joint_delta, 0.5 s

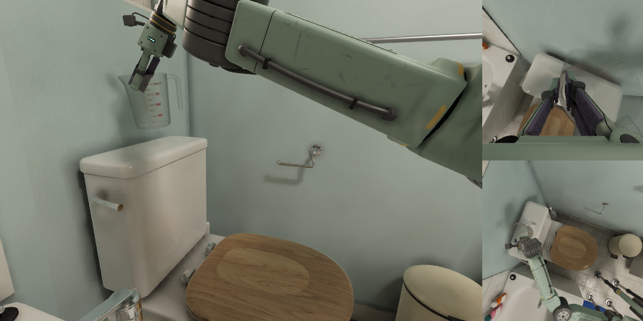R joints -2 112 78 52 -73 -95 108, 907 -260 1005, 52 6 -85, 36 -92 16, 9. Torso joints 515. Camera 418 305 986, 32 -91 -26, -94 -34 1

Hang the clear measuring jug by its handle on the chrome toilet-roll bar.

R481496474606490458386491
